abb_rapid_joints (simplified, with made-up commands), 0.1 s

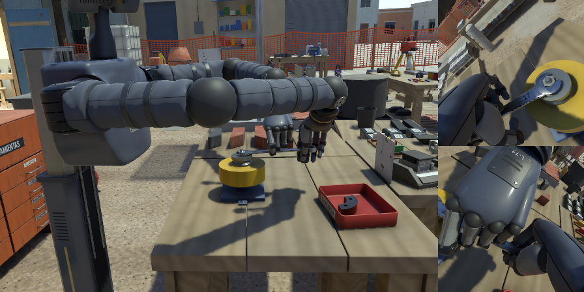R joints 93 15 -97 59 131 -70 -56, 583 9 101, -14 -1 -99, -8 100 0, 0, tips 16 44 123, 22 55 127, 4 48 124, -12 46 121, -28 49 109. L joints 94 34 -94 99 110 -51 -26, 499 6 110, 0 -5 -100, -9 99 -5, 21, tips 17 -22 106, 17 -72 107, 6 -43 74, -10 -40 66, -21 -39 59. Torso joints 642. Base. Camera 508 -911 415, -16 94 -29, 99 15 -5
T_ROB_R: MoveAbsJ [93.4,15.3,-96.8,59.0,130.6,-70.1,-55.6], v10, fine, tool0;
T_ROB_R: g_MoveTo 0.0;
T_ROB_R: Set_thumb [16.2,44.2,123.2];
T_ROB_R: Set_index [22.3,54.8,126.9];
T_ROB_R: Set_middle [4.4,48.5,124.4];
T_ROB_R: Set_ring [-12.3,46.1,121.2];
T_ROB_R: Set_little [-27.8,49.0,109.3];
T_ROB_L: MoveAbsJ [93.8,33.6,-93.7,98.8,109.6,-51.0,-26.1], v10, fine, tool0;
T_ROB_L: g_MoveTo 20.7;
T_ROB_L: Set_thumb [17.1,-21.8,106.4];
T_ROB_L: Set_index [16.7,-71.9,107.3];
T_ROB_L: Set_middle [5.7,-43.2,74.5];
T_ROB_L: Set_ring [-10.1,-40.2,65.8];
T_ROB_L: Set_little [-21.5,-38.7,59.3];
Set_torso [642.1];
Set_base [0.0,0.0,0.0];

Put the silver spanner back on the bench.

T_ROB_R: MoveAbsJ [93.2,16.3,-96.5,59.6,130.7,-70.3,-56.4], v40, fine, tool0;
T_ROB_R: Set_thumb [17.0,50.9,120.9];
T_ROB_R: Set_index [19.7,38.9,121.6];
T_ROB_R: Set_middle [3.8,46.7,123.5];
T_ROB_R: Set_ring [-12.2,45.8,121.1];
T_ROB_R: Set_little [-27.7,49.0,109.3];
T_ROB_L: MoveAbsJ [93.9,33.2,-93.9,98.7,109.3,-50.9,-25.6], v20, fine, tool0;
T_ROB_L: g_MoveTo 21.0;
T_ROB_L: Set_thumb [17.0,-21.8,106.4];
T_ROB_L: Set_index [16.6,-72.0,107.3];
T_ROB_L: Set_middle [5.7,-43.2,74.6];
T_ROB_L: Set_little [-21.2,-38.8,59.5];
Set_base [-0.1,0.0,0.0];
